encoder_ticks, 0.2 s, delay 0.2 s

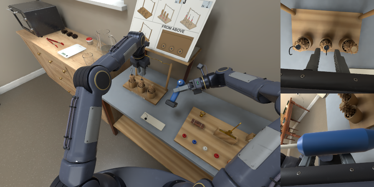R joints 22 35 15 82 33 75 -58, 520 -149 177, -2 87 -49, 60 -38 -70, 47. L joints -17 57 3 38 -18 80 -15, 666 50 177, 17 -12 -98, -56 -83 0, 31. Torso joints 392. Base. Camera 53 6 650, 67 6 -74, 9 -100 0
2299,2448,2221,2978,2419,2901,1386,47,1849,2702,2079,2479,1843,2955,1881,31,392,0,0,2048

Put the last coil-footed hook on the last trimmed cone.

2299,2448,2221,2977,2420,2902,1386,45,1869,2580,2139,2676,1842,2915,1679,31,392,0,0,2048
